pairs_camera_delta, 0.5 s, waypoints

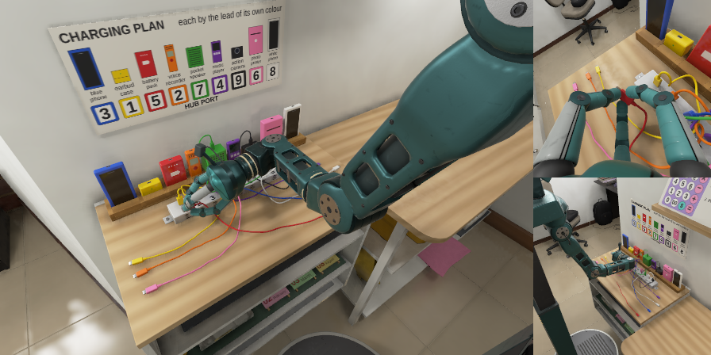R -181 67 674, -79 55 28, 28 -9 96, 12, tips 0 -11 150, 13 8 152, -14 8 152. Base. Camera 592, 1 -74 -67

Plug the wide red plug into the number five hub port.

position x=-24 y=+23 z=+25 rotation rx=+4.7 ry=-2.1 rz=+9.5 grip=-12 thumb thumb_x=+0 thumb_y=+0 thumb_z=-1 index index_x=-8 index_y=-4 index_z=-4 middle middle_x=+8 middle_y=-4 middle_z=-4 | base forward=+0 left=+0 turn_left=+0.0
